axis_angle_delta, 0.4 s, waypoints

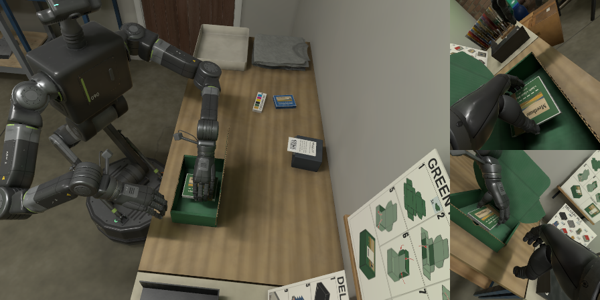R 520 -223 968, 14 10 -98, 81 57 17, 63, tips 15 8 124, 21 85 126, 4 85 125, -13 86 122, -27 88 109. L 556 -23 865, 0 0 -100, -49 87 0, 90, tips 15 8 124, 21 -97 125, 4 -98 125, -12 -98 122, -28 -91 109. Base. Camera 937 -470 1822, -33 52 -78, 81 58 4

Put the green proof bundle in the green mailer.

right position: 0.0 0.0 0.0; gripper: 6.3; thumb: 0.0 0.0 0.0; index: 0.0 0.0 0.0; middle: 0.0 0.0 0.0; ring: 0.0 0.0 0.0; little: 0.0 -0.1 0.0
left position: 0.0 0.0 -4.4; rotation: -0.05 -1.00 0.08 0.2; gripper: 7.7; thumb: 0.0 -0.5 0.1; index: 0.0 0.3 0.1; middle: 0.0 0.1 0.0; little: 0.0 0.0 0.0
base: 0.0 0.0 0.0
